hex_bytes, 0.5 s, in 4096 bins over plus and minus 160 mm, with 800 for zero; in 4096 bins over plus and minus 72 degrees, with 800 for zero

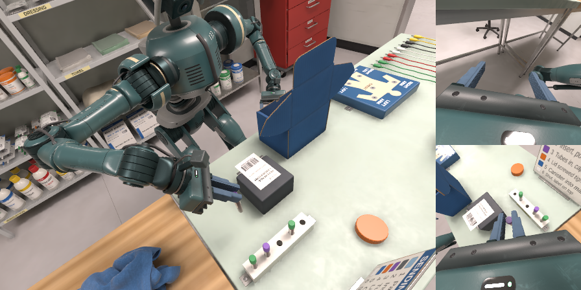R -52 428 279, 71 70 9, 12 1 -99, 15. L 118 707 852, -16 42 -90, -99 0 17, 94. Base. Camera 1414, -14 70 70, 98 20 0

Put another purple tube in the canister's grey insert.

5565683AF7C37D07FBE4B800800800800800800250800800800
